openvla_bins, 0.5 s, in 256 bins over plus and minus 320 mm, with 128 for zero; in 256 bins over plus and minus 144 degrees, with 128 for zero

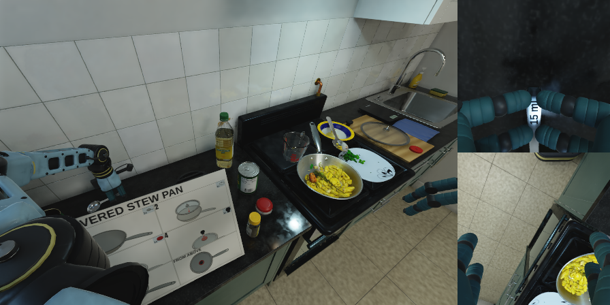R 441 132 370, 0 76 66, -84 -36 41, 112, tips 19 -66 131, 19 66 131, -19 66 131, -19 -66 131. L -437 173 746, -1 75 66, 61 52 -59, 3, tips 19 10 108, 19 -10 108, -19 -8 107, -19 9 107. Base. Head 33 41. Camera 661, 0 -75 -66

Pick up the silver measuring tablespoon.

128 128 128 128 128 128 255 128 128 128 128 128 128 128 128 128 128 128 128 128 126 127 128 128 128 0 128 128 128 128 128 128 128 128 128 128 128 128 128 128 128 128 128
